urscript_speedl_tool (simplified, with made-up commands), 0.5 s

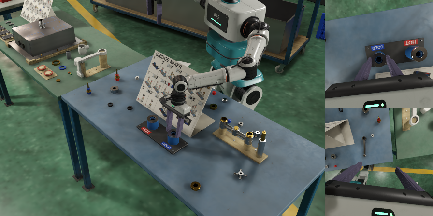R -50 828 1965, 0 100 0, -42 0 91, 128. L 49 1096 1251, -10 99 -9, -67 0 74, 54. Base. Camera 1168, 0 61 79, 100 0 0

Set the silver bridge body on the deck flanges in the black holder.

right: speedl(in_tool([0.000, 0.000, 0.000, 0.00, 0.00, 0.00]), a=5)
right: rq_move(0)
left: speedl(in_tool([-0.037, -0.038, -0.063, 0.05, -0.04, -0.40]), a=5)
left: rq_move(120)
set_base([0.000, 0.000, 0.000])
